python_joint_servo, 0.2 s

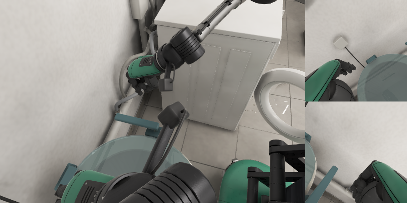R joints 104 33 -95 101 53 -72 75, 589 -51 976, 11 0 -99, 99 0 11, 0, tips 21 44 80, 18 48 125, 6 44 74, -10 40 66, -22 39 60. L joints 74 59 -35 113 64 -98 38, 515 269 1100, 0 0 -100, -100 0 0, 96, tips 15 12 123, 21 -106 124, 4 -106 125, -12 -107 122, -28 -104 102. Torso joints 232. Camera 398 309 1475, 24 -54 -81, -95 -30 -7
right.servo_j([1.814, 0.580, -1.666, 1.762, 0.918, -1.263, 1.310])
right.gripper.move(0.000)
right.move_thumb(0.021, 0.044, 0.080)
right.move_index(0.018, 0.048, 0.125)
right.move_middle(0.006, 0.044, 0.074)
right.move_ring(-0.010, 0.040, 0.066)
right.move_little(-0.022, 0.039, 0.060)
left.servo_j([1.292, 1.029, -0.618, 1.967, 1.121, -1.710, 0.658])
left.gripper.move(0.096)
left.move_thumb(0.015, 0.012, 0.123)
left.move_index(0.021, -0.106, 0.124)
left.move_middle(0.004, -0.106, 0.125)
left.move_ring(-0.012, -0.107, 0.122)
left.move_little(-0.028, -0.104, 0.102)
torso.move(0.232)

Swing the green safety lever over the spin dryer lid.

right.servo_j([1.794, 0.556, -1.682, 1.724, 0.884, -1.231, 1.322])
right.move_thumb(0.022, 0.044, 0.080)
right.move_index(0.017, 0.048, 0.125)
right.move_middle(0.006, 0.043, 0.075)
left.servo_j([1.294, 1.029, -0.616, 1.968, 1.124, -1.714, 0.659])
